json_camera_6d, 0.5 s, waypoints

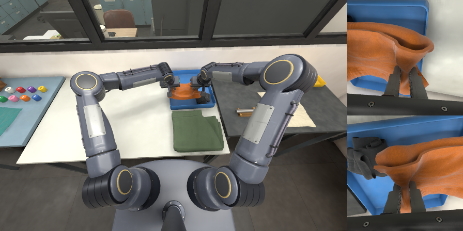R 142 -180 807, -13 13 98, -99 1 -13, 13. L -4 -178 805, 18 12 98, -98 5 17, 14. Base. Head 0 58. Camera 1514, 0 -53 -85
{"right": {"position": [0.142, -0.180, 0.807], "rotation": [0.025, 0.991, -0.130, -0.991, 0.007, -0.134], "gripper": 0.013}, "left": {"position": [-0.004, -0.178, 0.805], "rotation": [0.026, 0.991, -0.129, -0.983, 0.048, 0.174], "gripper": 0.014}, "base": [0.000, 0.000, 0.000], "head": [-0.001, 1.011]}

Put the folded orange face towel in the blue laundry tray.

{"right": {"position": [0.191, -0.291, 0.887], "rotation": [0.055, 0.998, 0.018, -0.988, 0.057, -0.143], "gripper": 0.008}, "left": {"position": [0.045, -0.284, 0.882], "rotation": [0.057, 0.998, 0.020, -0.982, 0.052, 0.179], "gripper": 0.008}, "base": [0.000, 0.000, 0.000], "head": [-0.002, 1.011]}
